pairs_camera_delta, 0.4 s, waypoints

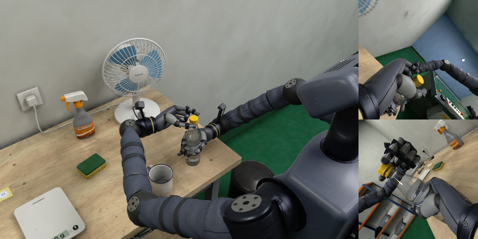R 42 112 1207, -20 63 -75, -98 -15 13, 11, tips 16 28 121, 21 60 123, 4 49 123, -12 54 119, -27 92 108. L 50 0 1161, 97 22 -12, -23 64 -73, 32, tips 15 -14 125, 15 -80 126, 6 -44 74, -10 -40 66, -22 -39 59. Camera 1849, 0 -75 -66

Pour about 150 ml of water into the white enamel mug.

R: position x=+0 y=+0 z=-1 rotation rx=+0.3 ry=+0.0 rz=+0.0 grip=-11 thumb thumb_x=+3 thumb_y=+25 thumb_z=-8 index index_x=-1 index_y=-9 index_z=-2 middle middle_x=+0 middle_y=-4 middle_z=-1 ring ring_x=+1 ring_y=-2 ring_z=-1 little little_x=+0 little_y=+1 little_z=-1 | L: position x=-2 y=+1 z=-1 grip=-4 thumb thumb_x=+0 thumb_y=-5 thumb_z=-1 index index_x=+0 index_y=+6 index_z=-1 middle middle_x=+0 middle_y=+0 middle_z=+0 ring ring_x=+0 ring_y=+0 ring_z=-1 little little_x=+0 little_y=+0 little_z=+0
